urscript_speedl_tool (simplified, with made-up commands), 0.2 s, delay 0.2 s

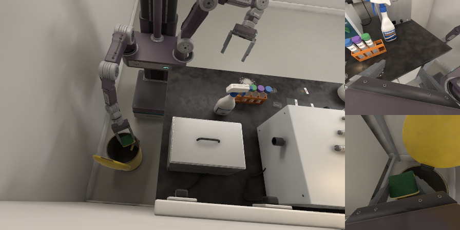R -212 1244 395, 31 78 -55, -91 9 -40, 77. L 383 713 711, -34 68 -65, -75 22 62, 110. Camera 1716, 7 90 43, 100 -8 0

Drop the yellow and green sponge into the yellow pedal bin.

right: speedl(in_tool([-0.135, 0.092, 0.165, -0.39, 0.07, 0.29]), a=5)
right: rq_move(80)
left: speedl(in_tool([0.000, 0.000, 0.000, 0.00, 0.00, 0.00]), a=5)
left: rq_move(0)
